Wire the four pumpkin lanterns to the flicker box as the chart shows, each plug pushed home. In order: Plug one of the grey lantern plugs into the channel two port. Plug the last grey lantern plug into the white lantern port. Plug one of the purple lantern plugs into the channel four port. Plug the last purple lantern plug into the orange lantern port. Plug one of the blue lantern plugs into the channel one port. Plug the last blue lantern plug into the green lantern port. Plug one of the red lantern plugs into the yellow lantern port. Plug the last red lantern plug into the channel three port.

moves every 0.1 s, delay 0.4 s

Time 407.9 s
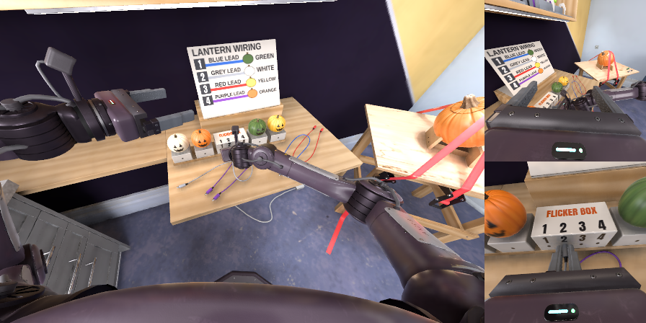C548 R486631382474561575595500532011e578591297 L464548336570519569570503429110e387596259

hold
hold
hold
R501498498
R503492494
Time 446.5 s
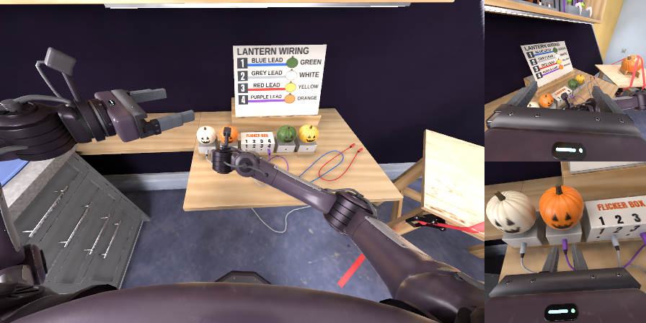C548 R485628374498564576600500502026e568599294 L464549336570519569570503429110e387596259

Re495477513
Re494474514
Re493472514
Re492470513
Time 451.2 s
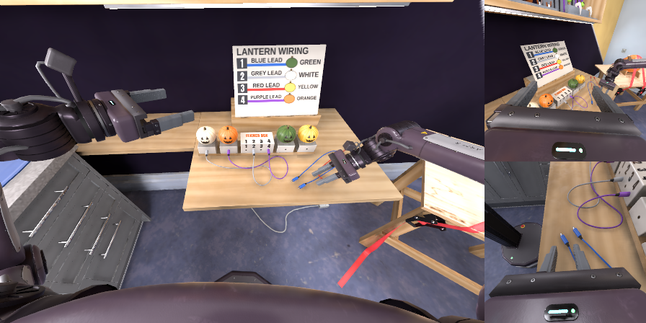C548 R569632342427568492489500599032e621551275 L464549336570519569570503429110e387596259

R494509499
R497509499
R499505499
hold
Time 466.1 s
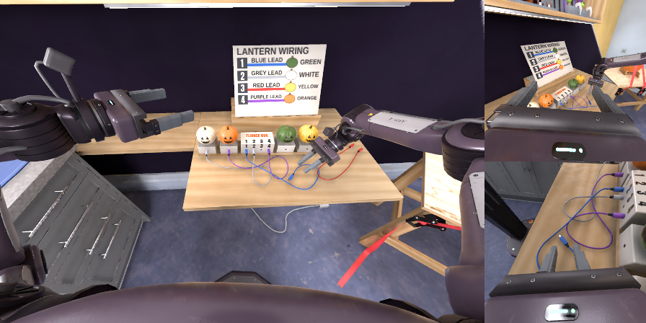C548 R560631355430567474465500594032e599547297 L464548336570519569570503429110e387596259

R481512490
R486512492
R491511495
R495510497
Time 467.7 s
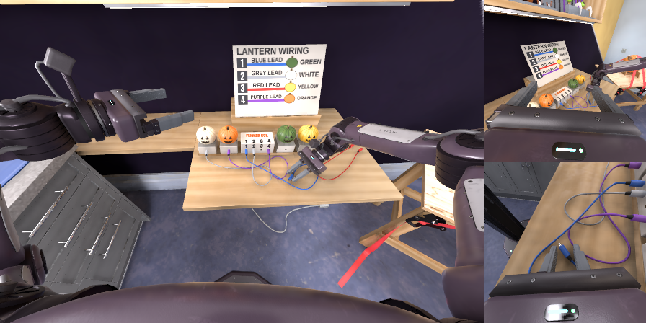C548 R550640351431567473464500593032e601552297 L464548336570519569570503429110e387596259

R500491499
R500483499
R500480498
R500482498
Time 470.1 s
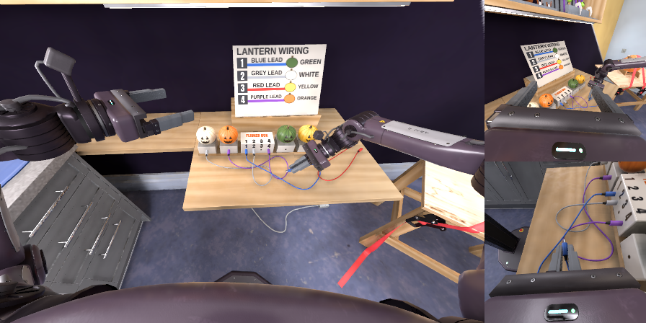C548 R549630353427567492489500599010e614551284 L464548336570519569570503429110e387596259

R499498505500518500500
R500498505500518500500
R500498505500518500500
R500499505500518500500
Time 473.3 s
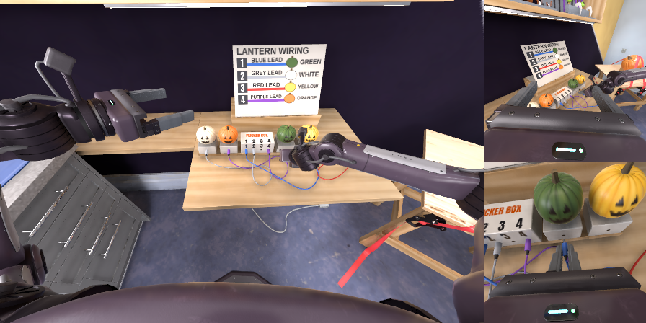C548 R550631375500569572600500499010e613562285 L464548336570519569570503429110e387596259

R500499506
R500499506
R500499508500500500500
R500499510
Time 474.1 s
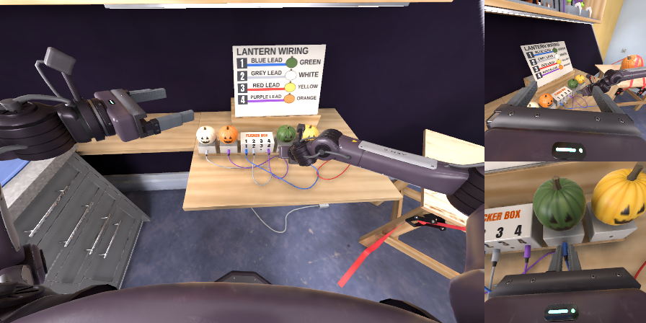C548 R549632380500570571600500500011e611563288 L464548336570519569570503429110e387596260

R501499496
hold
hold
R500499497500500500515
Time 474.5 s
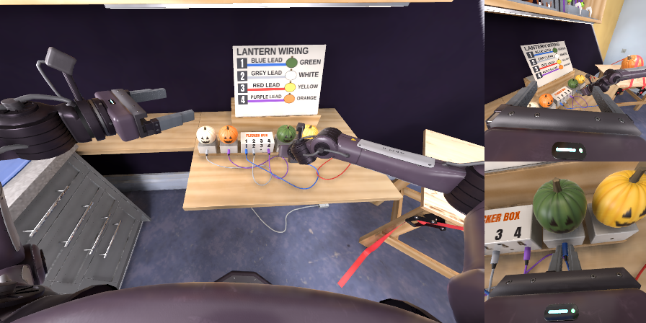C548 R549632381500570571600500500011e610563288 L464548337570519569570503429110e387596260

hold
hold
hold
hold
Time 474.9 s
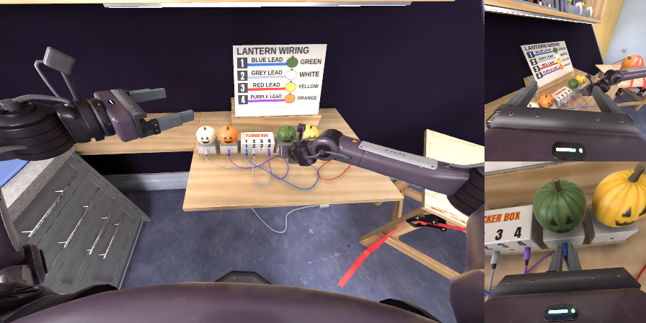C548 R549632380500570572600500499011e611563287 L464548336570519569570503429110e387596259

R501499499
R501495496
R501488490
R508482484501502500506
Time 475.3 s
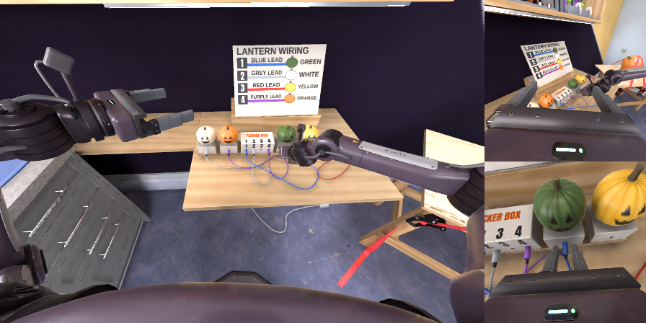C548 R549632380500570572600500499026e611563287 L464548336570519569570503429110e387596259

R521479480501506500500
R535483483502511500500
R546491490503515499500
R552497496503518499500
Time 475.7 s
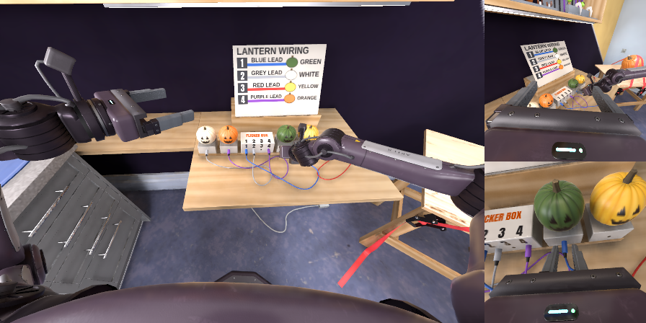C548 R550628377501570572600500499026e614561284 L464548336570519569570503429110e387596259

R554499499503518499500e508498488
R553499502503518499500e505498492
R551499505503518499500e501498498
R550501509503518498500
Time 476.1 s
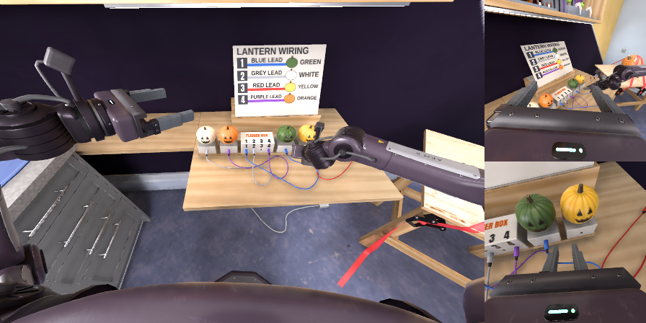C548 R564623372512567573599500484026e619560278 L464548336570519569570503429110e387596260

R551502514503519498500
R551505518502519498500
R551506520502518498500
R547506521503517498500
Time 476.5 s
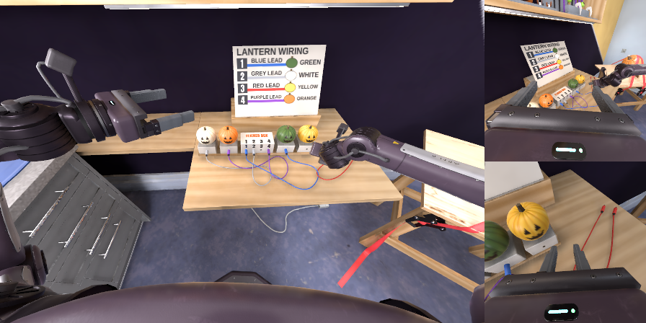C548 R590623374535563569589500455032e621559274 L464549336570519569570503429110e387596259

R543507520503516498500
R533509516502513498500
R520511511
R509509505500502499500
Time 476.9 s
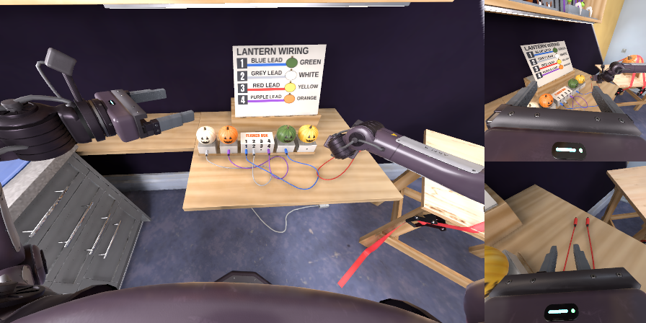C548 R610625381553561560575500434032e618561278 L464549336570519569570503429110e387596259

R503504501
hold
hold
hold
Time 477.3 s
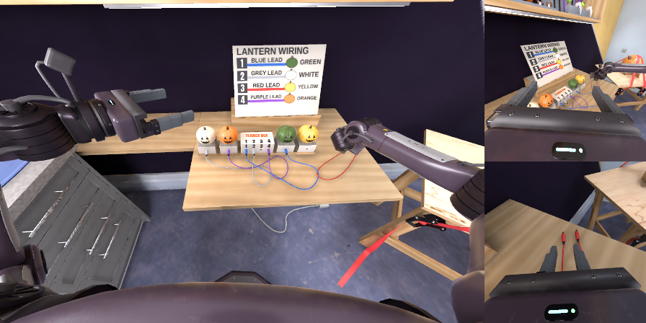C548 R625630388564558550562500421032e612564285 L464549336570519569570503429110e387596259

hold
hold
R499499499
hold
hold
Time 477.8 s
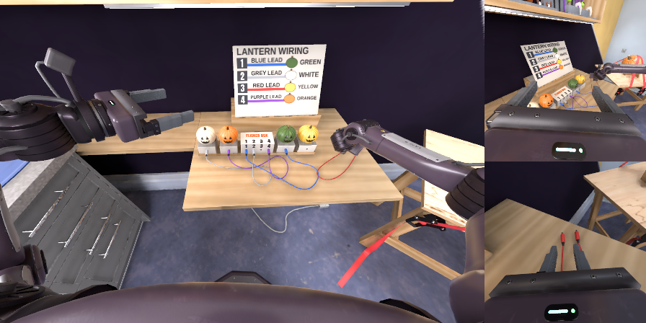C548 R626631389565557550561500421032e611565286 L464549336570519569570503429110e387596259

hold
R505502505
R512505511500499500500
R517508516
R519510518
R515511514
R509510508
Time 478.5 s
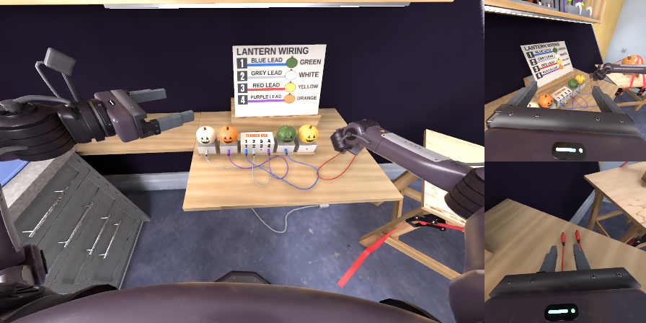C548 R627632391565557550561500421032e610565287 L464549336570519569570503429110e387596259

R505510503
R503509500
R501505499
hold
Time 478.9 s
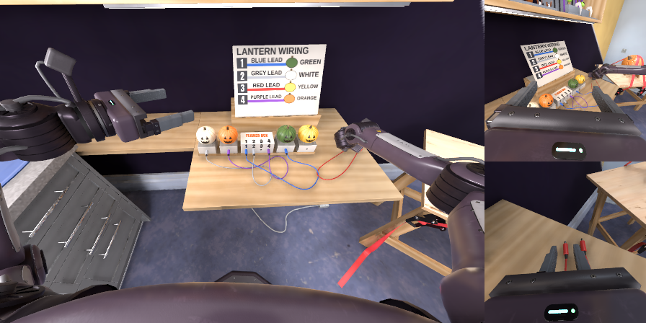C548 R634637398564558550562500421032e605567291 L464549336570519569570503429110e387596259

hold
R500499499500500500468
hold
hold
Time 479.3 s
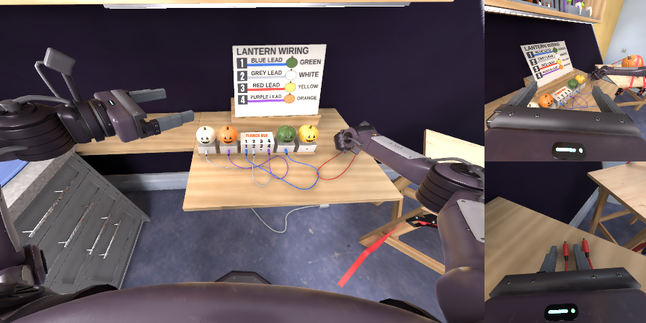C548 R635640399564557551562500421032e604569292 L464549336570519569570503429110e387596259

hold
hold
hold
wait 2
R500497498
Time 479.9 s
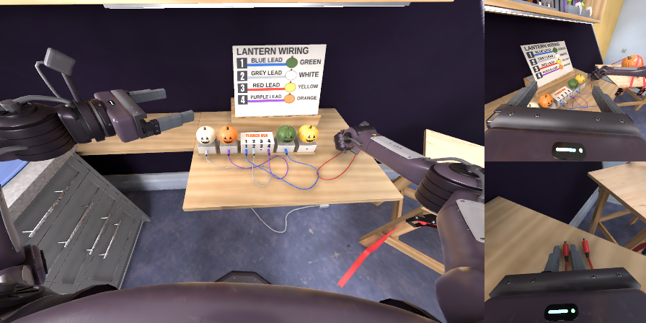C548 R635640399564557551562500421011e603569292 L464549336570519569570503429110e387596259

R500490498
R500483499
R499480499
R499482499
R500488499
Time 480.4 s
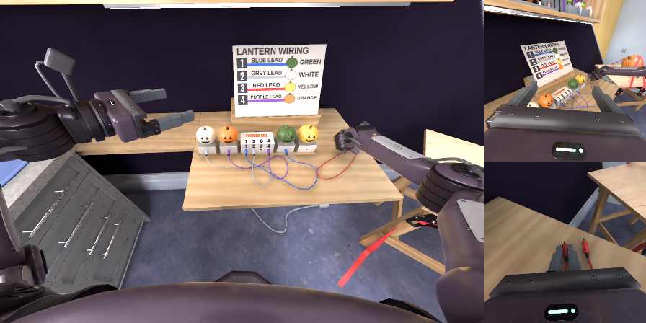C548 R635639399564557550562500421010e604569292 L464549336570519569570503429110e387596259

hold
hold
R494496496500498500500
R486492491500495500500
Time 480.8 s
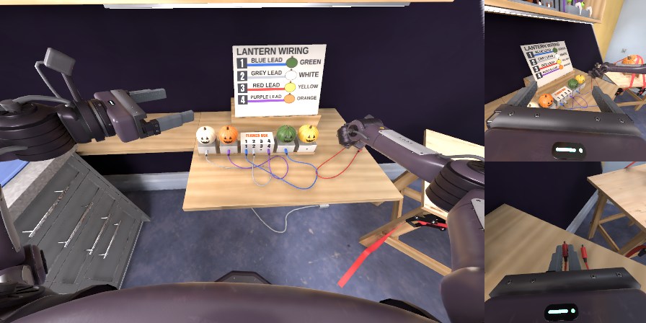C548 R635632399564557551562500421010e606566291 L464549336570519569570503429110e387596259

R477487485500491500500
R470485481500487500500e522486479
R465485478500484501500
R462487477500483501500
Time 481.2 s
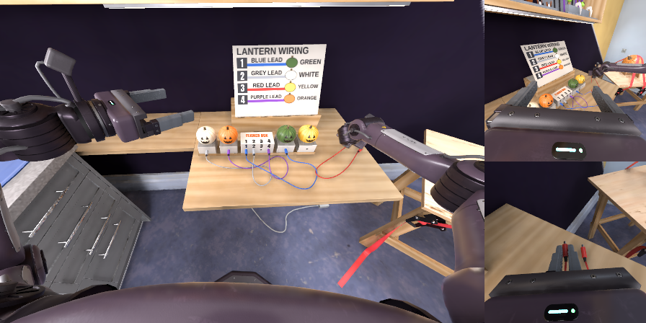C548 R633631398563558552564500423010e607565290 L464549336570519569570503429110e387596259

R462490477500483500500
R462494478500482500500
R461498478499482501500
R460500478499482501500
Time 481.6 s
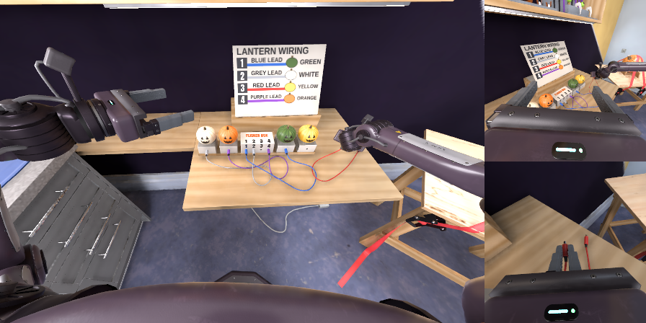C548 R620625390551558564578500438010e617559280 L464548336570519569570503429110e387596259

R459504478500482500500
R459507479500482500500
R459510482500482500500
R461511487500483501500
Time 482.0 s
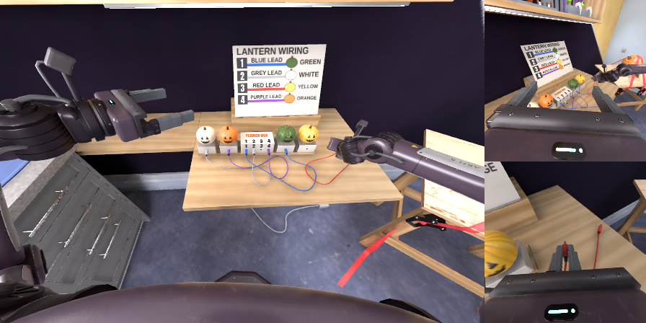C548 R603623380532558575592500460010e624557269 L464548336570519569570503429110e387596259

R466513492500485501500e499501503
R472512497500487500500
R481507505500492500500
R490505511
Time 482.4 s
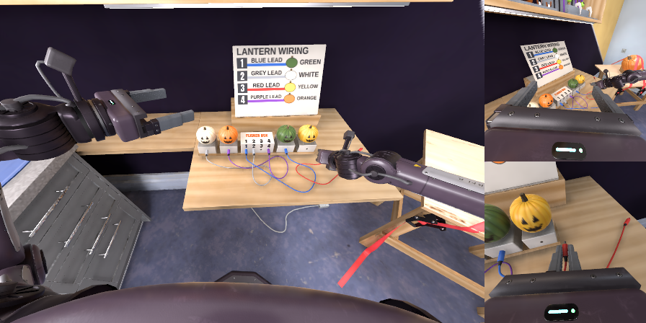C548 R583627371509559581599500489010e627558261 L464548336570519569570503429110e387596260

R496501514
R499500513
R500500507
R500499501
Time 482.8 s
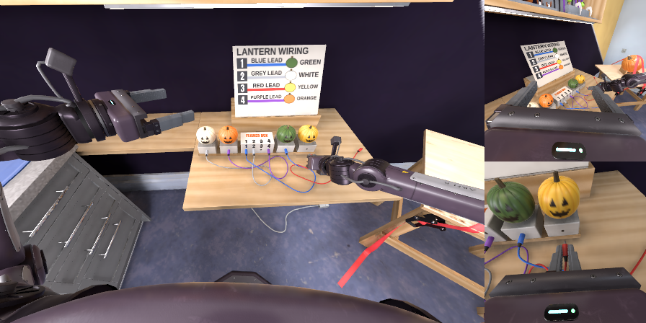C548 R574631372498559581600500502010e626558264 L464549336570519569570503429110e387596259

hold
hold
hold
hold
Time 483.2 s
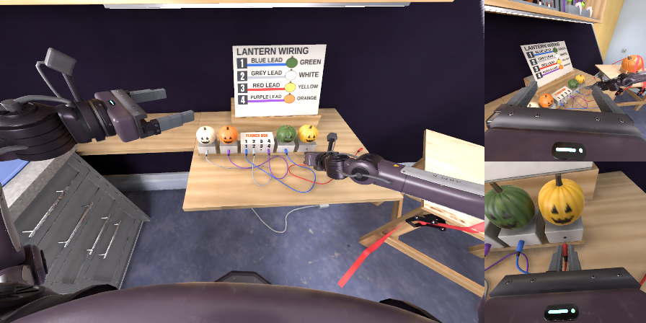C548 R574632377498559581600500502010e624559268 L464549336570519569570503429110e387596259

hold
R501499499
hold
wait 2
R500500503
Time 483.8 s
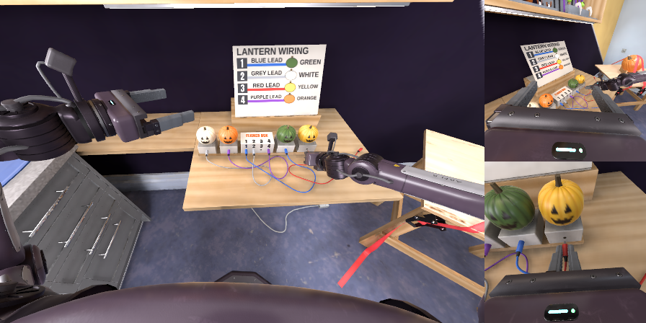C548 R574632377498559581600500502010e624559268 L464549336570519569570503429110e387596259

R499500506
R499499507
R499499506
R500499506
R500499507
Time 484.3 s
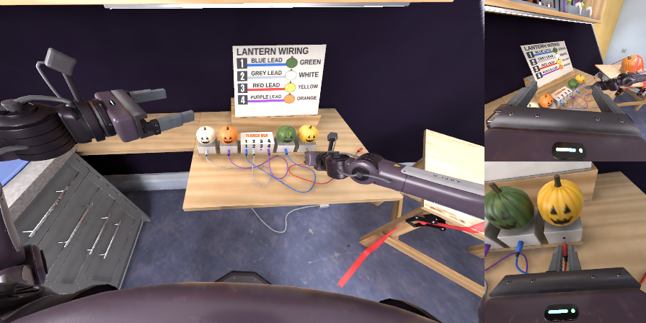C548 R574632378498559581600500502010e624559270 L464549336570519569570503429110e387596259

R500499509
R500499511
hold
hold
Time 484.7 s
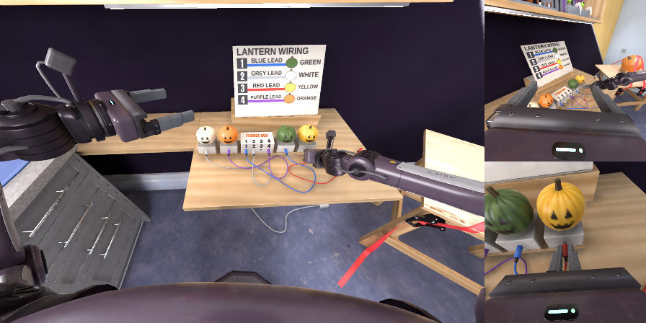C548 R574632381498559581600500502010e623559271 L464549336570519569570503429110e387596260

R500499501
R500499497
R500499497
hold
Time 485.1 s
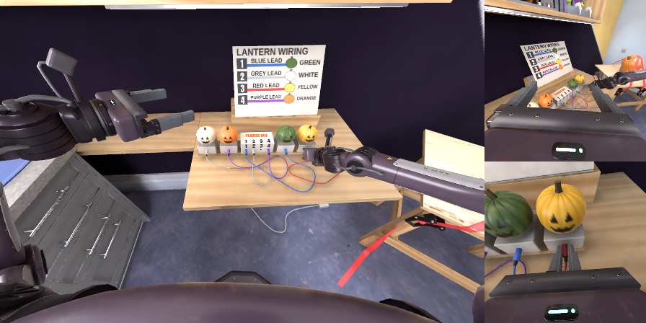C548 R574632383498560580600500502010e622559273 L464549337570519569570503429110e387596260

hold
hold
R500499498500500500516
hold
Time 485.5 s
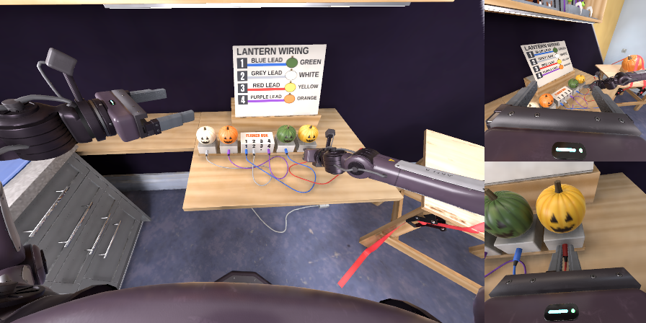C548 R574632381498559581600500502010e623559271 L464549336570519569570503429110e387596259

hold
R500499497
hold
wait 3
R500498499
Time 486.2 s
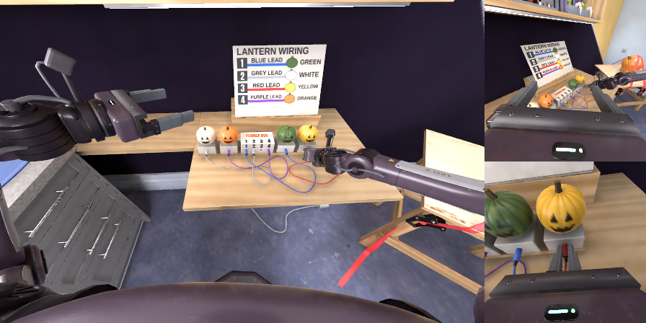C548 R574632381498559581600500502014e623559271 L464549336570519569570503429110e387596259

R500492494
R502485488500500500506
R513481485500504500500
R525480485501508500500
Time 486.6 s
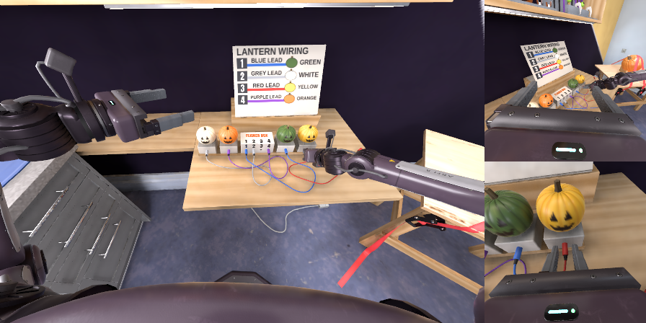C548 R574632381498559581600500502026e623559271 L464549336570519569570503429110e387596259

R535487491501513500500
R542495498500517500500e501496497
R547499503500518500500e500497501
R551500504500518499500e500499502
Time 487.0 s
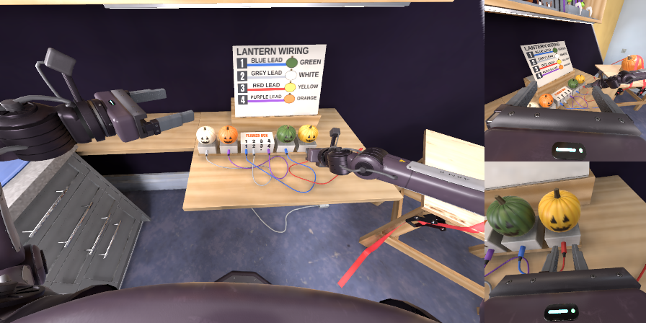C548 R576627377500559581600500499026e625558266 L464549336570519569570503429110e387596259

R552502503500518499500e497502504
R551502503501518500500e498501506
R548503503501519500500
R545503504500518499500
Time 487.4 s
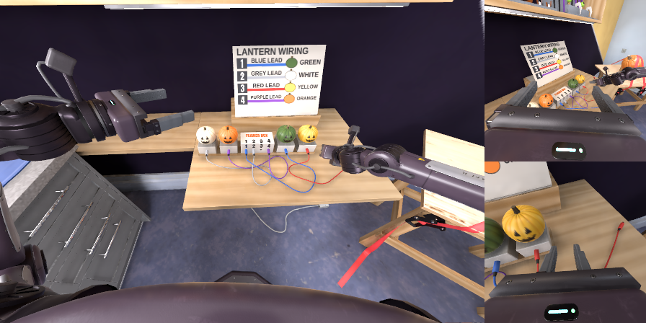C548 R597623376521558578596500473032e627556262 L464549336570519569570503429110e387596259

R542506504500517499500
R538509505500515500500
R527511505501510500500
R514512504
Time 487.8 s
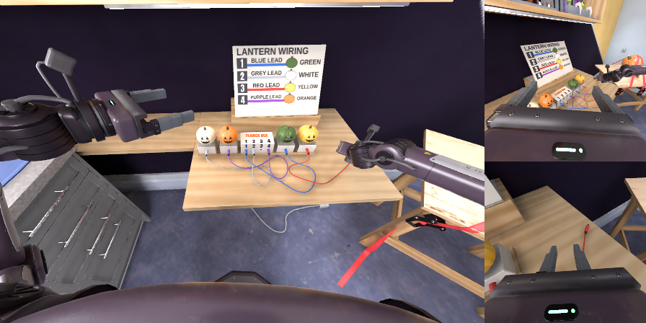C548 R617625378540558571587501450032e626556264 L464549336570519569570503429110e386596259

R505507501
R501501499
hold
hold
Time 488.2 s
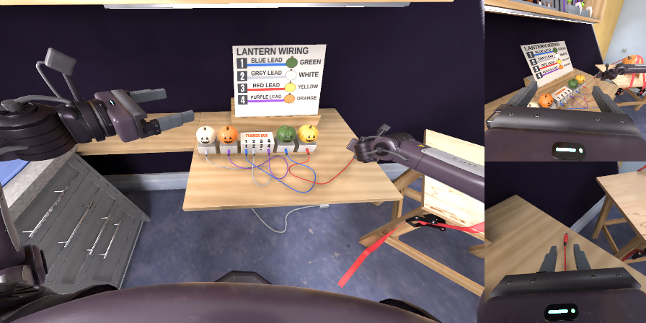C548 R633629381554558561574501433032e623559270 L464549336570519569570503429110e387596259

hold
hold
R499499499
R498499499
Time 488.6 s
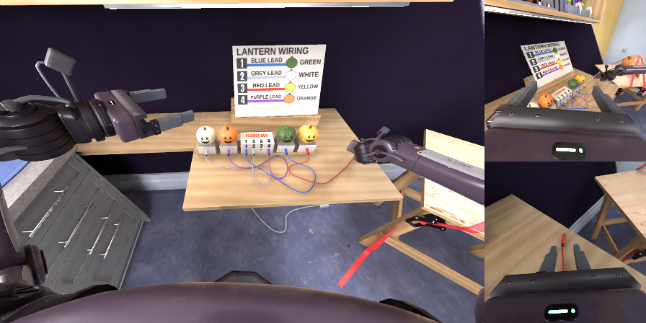C548 R635631381555557561574501433032e623559271 L464549336570519569570503429110e387596259

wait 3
R505502505
R510505512
R513509518499500500500
R515510520
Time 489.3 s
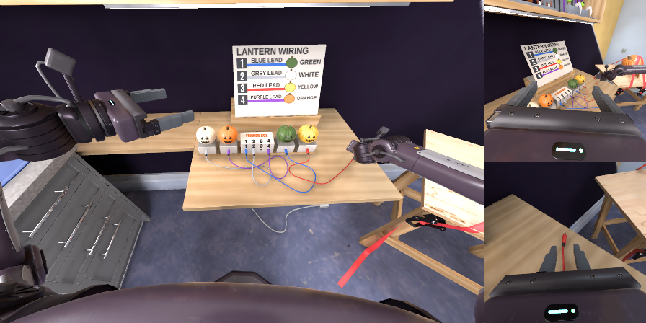C548 R634631381555557561574501433032e623560271 L464549336570519569570503429110e387596259

R512510515500500499500
R507510508
R504509503
R502508501
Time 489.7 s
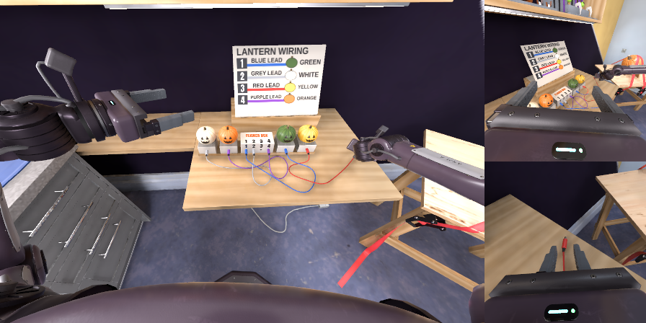C548 R639634388555558560574500433032e619562277 L464549336570519569570503429110e387596259

R501505500
hold
hold
R499498498500500500468
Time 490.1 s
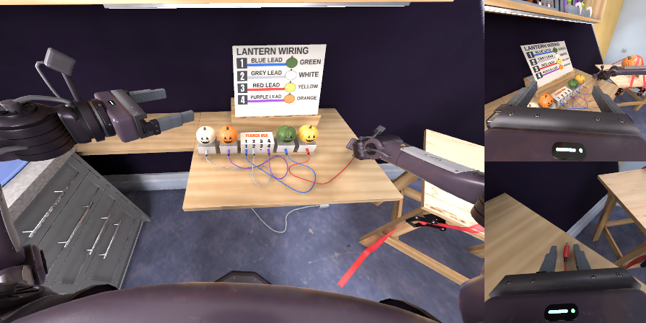C548 R642638392555557560574499433032e616564280 L464549336570519569570503429110e387596259

hold
hold
hold
hold
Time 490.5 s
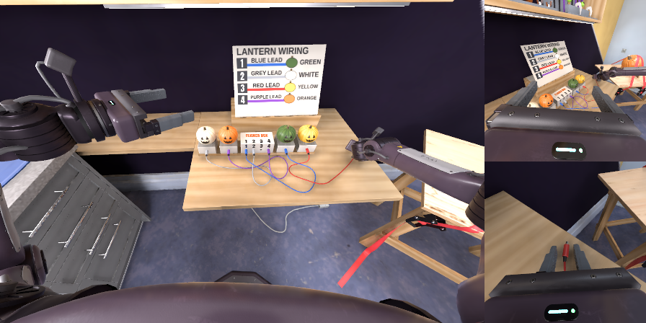C548 R642640392555557560574499433032e616565281 L464549336570519569570503429110e387596259

hold
R500499499
hold
R500498499
